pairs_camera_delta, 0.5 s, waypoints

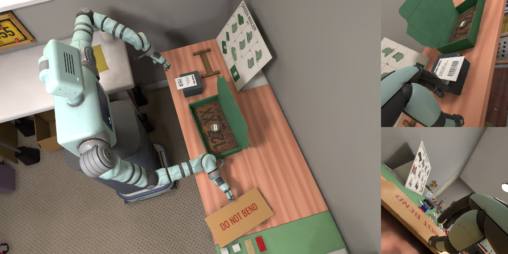R 187 337 1243, 37 82 44, 33 33 -88, 24, tips 13 21 105, 18 57 105, 3 57 105. L -161 -336 1467, 9 39 91, -94 -27 21, 41, tips 13 -12 104, 18 -66 105, 3 -66 105. Base. Camera 2202, -5 -39 -92

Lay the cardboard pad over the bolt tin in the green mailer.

R: position x=+15 y=+36 z=+22 rotation rx=-1.7 ry=+0.9 rz=-0.2 thumb thumb_x=+0 thumb_y=+0 thumb_z=+0 index index_x=+0 index_y=+0 index_z=+0 middle middle_x=+0 middle_y=+0 middle_z=+1 | L: position x=+0 y=+0 z=+0 rotation rx=+0.1 ry=+0.0 rz=+0.0 grip=+1 index index_x=+0 index_y=+0 index_z=+0 middle middle_x=+0 middle_y=+0 middle_z=+0 | base forward=+0 left=+0 turn_left=+0.0
